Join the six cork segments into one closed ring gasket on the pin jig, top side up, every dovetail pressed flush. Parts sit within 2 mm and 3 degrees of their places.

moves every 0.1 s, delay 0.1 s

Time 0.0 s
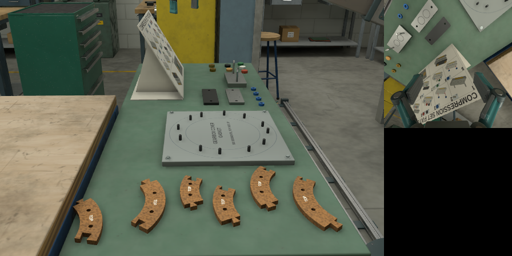C525 R495542571499600507437505422096e518493561

hold
B500505500
B500516500
B500532500
B500545500
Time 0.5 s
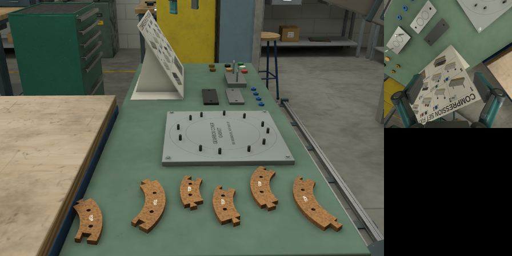C525 R495542568499600507437505422096e518493558

B500554500
B500557500
B500555500
B500548500
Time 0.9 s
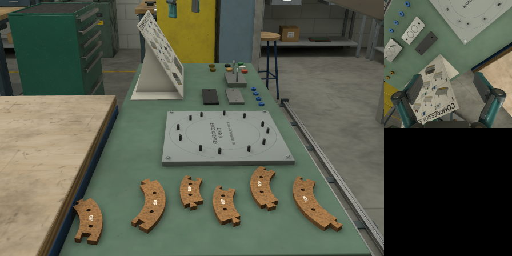C525 R495542544499600507437505422096e518493537

B500536500
B500519500
hold
hold
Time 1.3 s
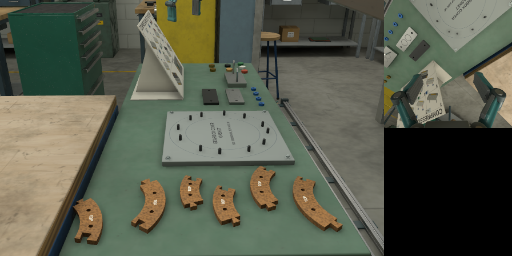C525 R495542530499600507437505422096e519493520

hold
hold
hold
hold
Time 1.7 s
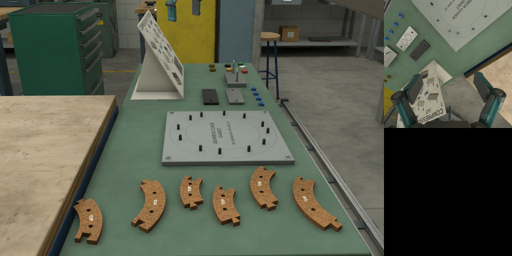C525 R495542532499600507437505422096e519493521

hold
hold
R502500496500504503464
R505500490500510506500
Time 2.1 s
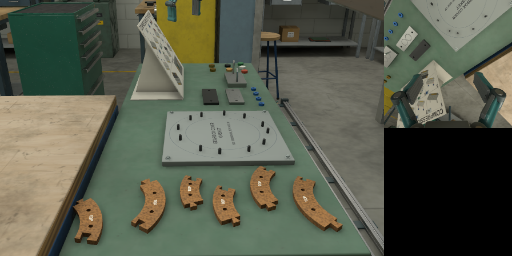C525 R495542531499600507436505423096e519493521

R512500479499520513500
R518501469498529519500
R525503457494540523500
R530505448490548524500
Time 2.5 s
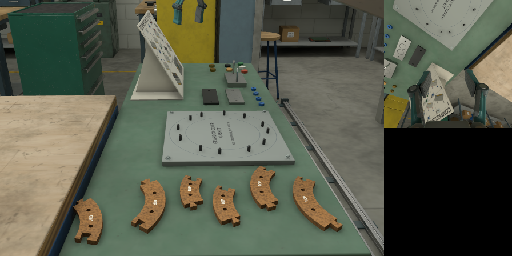C525 R500543522483598508417490445060e533495512

R533508443485553521500
R535510441482555516500
R536513441479556510500
R536516440477556506500
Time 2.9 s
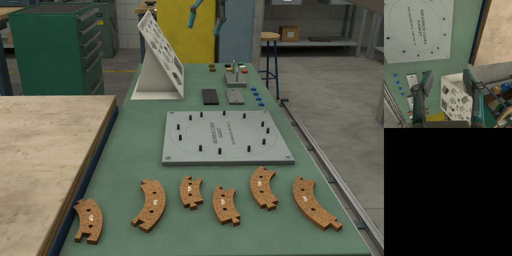C525 R512546503467594506406467506060e553501495

R536519440477556503500
R536521440477556502500
R536524440477555501500
R536526440477555500500
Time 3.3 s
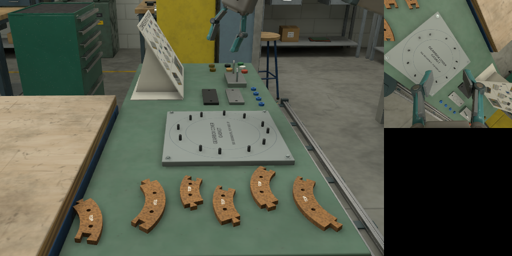C525 R523552483466594503432473568060e566507479

R536529440476555499500
R537531440476556499500
R537534440477556498500
R537536440477556498500
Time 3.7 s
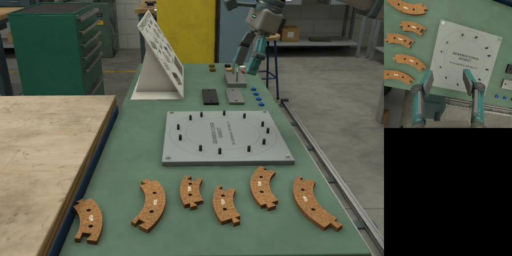C525 R536563463468595499487497599060e578516464

R536539440477556497500
R536541440477556497500
R537544440477556496500
R537546440478556495500
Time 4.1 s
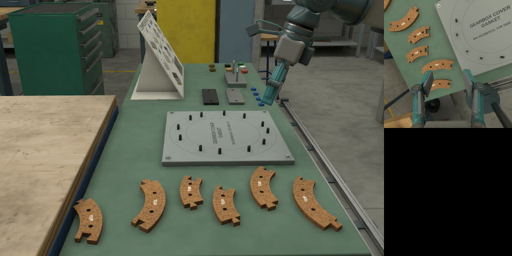C525 R547576443469595495549520585060e589528450

R537549440478555494500
R536550442478554494500
R532547447480549494500
R528542455483543494500
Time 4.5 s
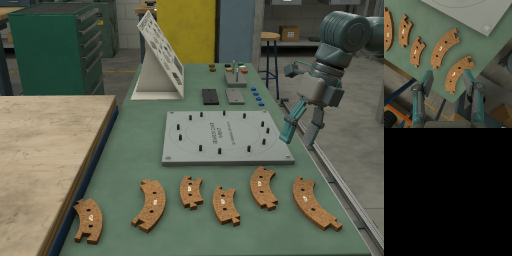C525 R558591426470595492586531541060e597538439

R521532466487532495500
R514522477491522497500
R508512487495512498500
hold
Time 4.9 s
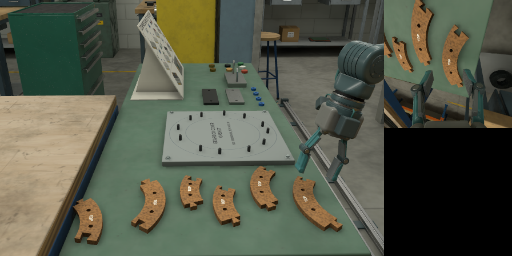C525 R565601414471595489596529502060e604549430

hold
R500500500
hold
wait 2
R497504500502500496500
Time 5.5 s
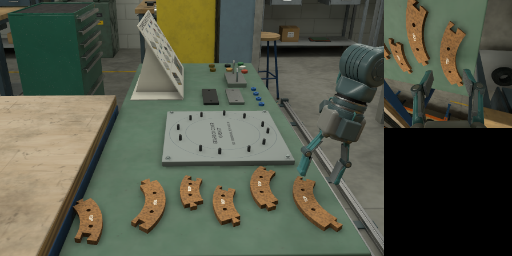C525 R565602414472595488596529500060e604549430

R495508500504500492500
R490517499506500485500
R488525499508500481500
R488530499508499480500
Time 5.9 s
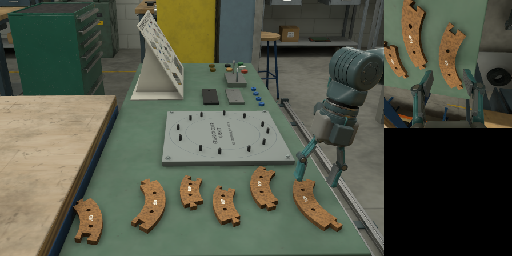C525 R563605414482598493598518502060e599550428

R490530500507499483500
R494525500
R497517500502500495472
R499510500
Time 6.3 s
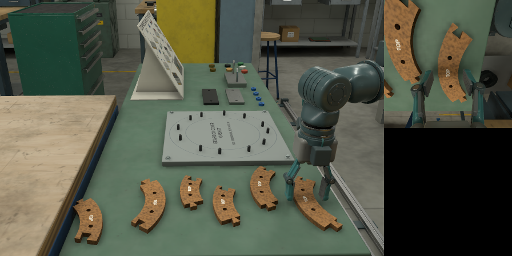C525 R560615413500600500600500503060e584558423

hold
hold
hold
hold
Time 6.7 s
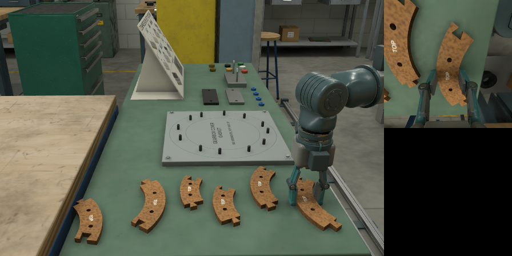C525 R560616413500600500600500503042e583559423

hold
hold
R500492501
R498483502
R493469508500500501500
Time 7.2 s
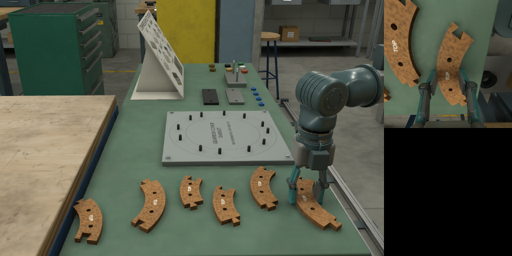C525 R560614414500600500600500503041e583557423

R485459516499500502500
R472454529498499508500
R461454541496499514500
R449463553496498520500
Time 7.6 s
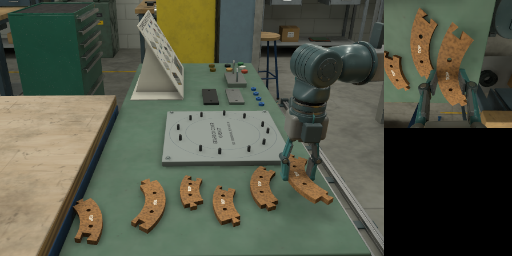C525 R552600422493600498600507504041e580545430

R442474561497498523500
R438486565499498520500
R437493567502499515500
R436498568504499509500
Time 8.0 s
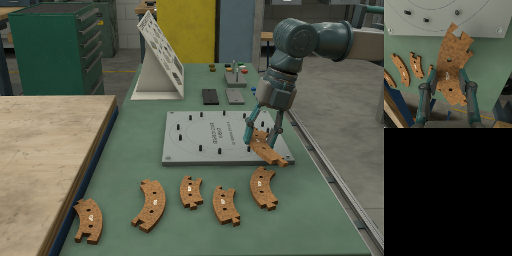C525 R533593442471596495596529505041e574542449

R436500568505499504500
R437501568505499497500
R439503568504499490500
R440507567503498482500
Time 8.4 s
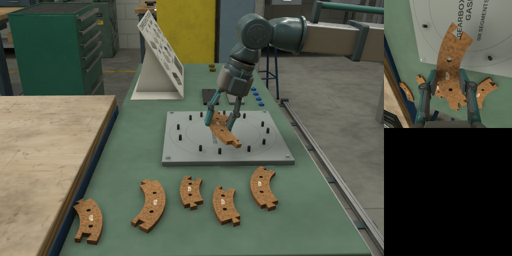C525 R512593465472596499596528508041e553541466

R443513564502498477500
R450520556501498478500
R460525545501499482500
R473527531
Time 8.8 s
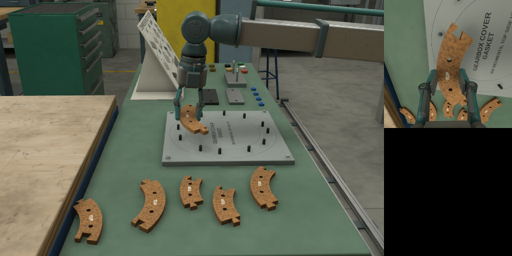C525 R495599484496600500599504510041e522544482

R484525519500500495500
R492520509
R497513503
R499507501
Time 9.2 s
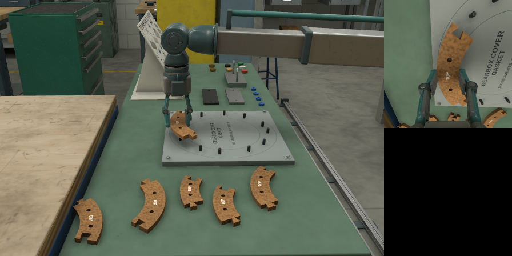C525 R490606489500600500599500510041e515550487

hold
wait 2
R500501500
R500502501
R500504502
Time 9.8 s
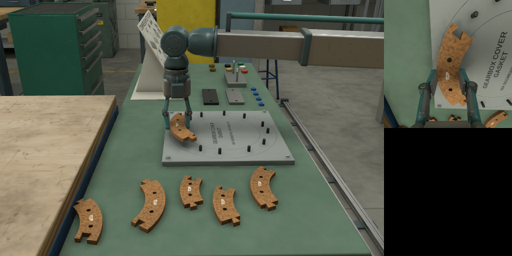C525 R490607489500600500599500510041e515551487

R500505502
R500506502
R500506501
R500506500
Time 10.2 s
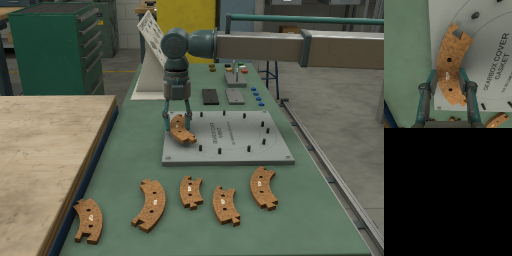C525 R490609490500600500599500510041e515552487

R500506500
R500506500
R500506500
R500506500
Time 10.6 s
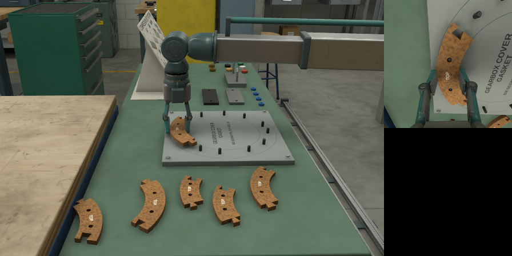C525 R490611490500600500599500510041e515554487

R500506500
R500505500
R500504500
hold
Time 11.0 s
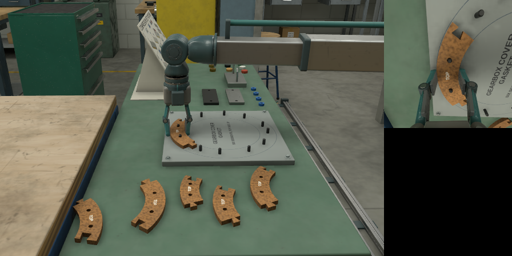C525 R490612490500600500599500510041e515556487

hold
R500502500500500500511
R500501500
hold
hold
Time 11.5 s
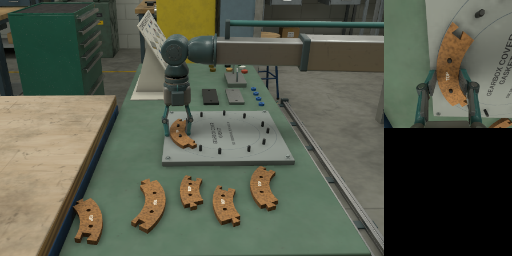C525 R490613490500600500599500510051e515556487

R500499500
hold
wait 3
R500493500500500500508
R500484499
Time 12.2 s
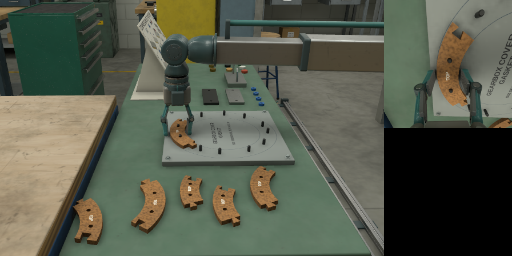C525 R490613490500600500599500510052e515556487

R504472495500500503500
R509464489501501506500
R519464478501503512500
R528471467500504517500
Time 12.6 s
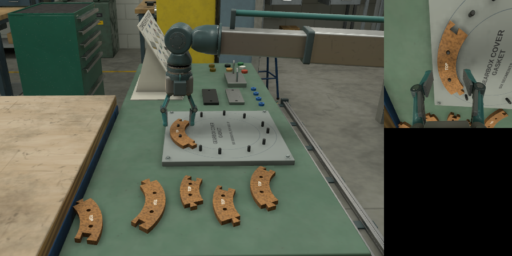C525 R493602487494600501599506509060e521547484

R539482454499505521500
R547491445498506521500
R553497439496507518500
R555500437495507512500
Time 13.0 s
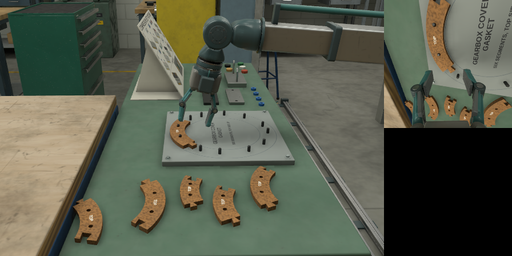C525 R505598472474597501597526504060e541544474

R556503436494507506500
R556505436494506502500
R557507436494506499500
R556507437493506498500
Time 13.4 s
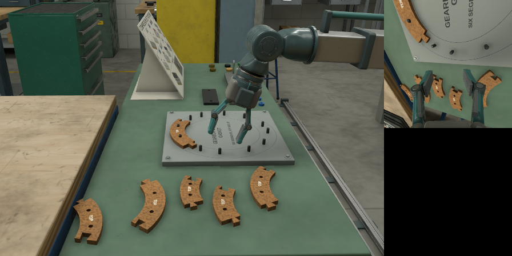C525 R523598451466594497594533494060e565546457

R551507443494506497500
R543507451495505498500
R532505464496503498500
R522504476497502499500
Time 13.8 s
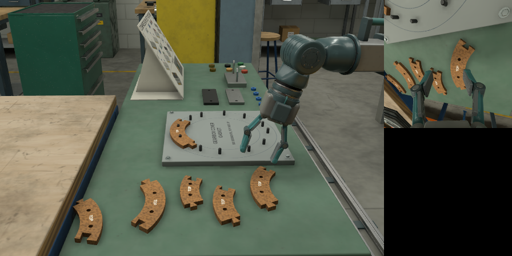C525 R540601433468595494594531486060e581548443

R512502487498501499500
hold
hold
hold
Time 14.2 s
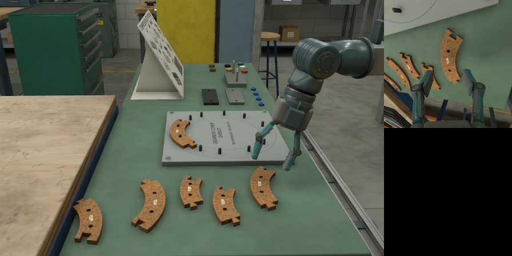C525 R544601428469595492594530484060e586549439

hold
R497504500501500495500
R494508500502500490500
R490517499504500483500
R487525499506500479500
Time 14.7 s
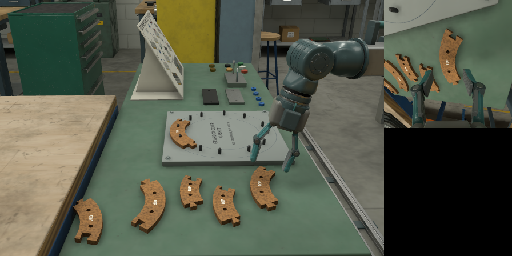C525 R543603428475597493596524484060e583549438

R488531499506500479500
R490531500505500482500
R494526500
R497518500501500494472
